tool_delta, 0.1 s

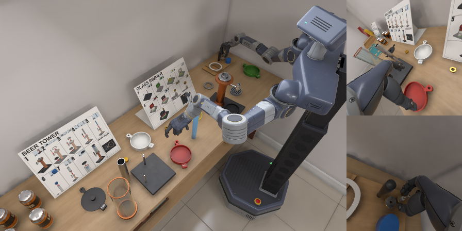R 420 1153 1663, 0 100 0, -50 0 87, 28, tips 15 25 124, 23 68 126, 7 68 125, -10 40 66, -21 39 60. L 21 1025 768, 0 100 0, 94 0 34, 96, tips 15 13 123, 24 -105 125, 7 -106 125, -10 -41 66, -22 -39 59. Base. Camera 1196, 0 76 65, 100 0 0

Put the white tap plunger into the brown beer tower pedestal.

R500500500500500500491t500505500i500494500m500496500r500500500l500500499 Lt500501500i500498499r500500500l500500500 B500500500
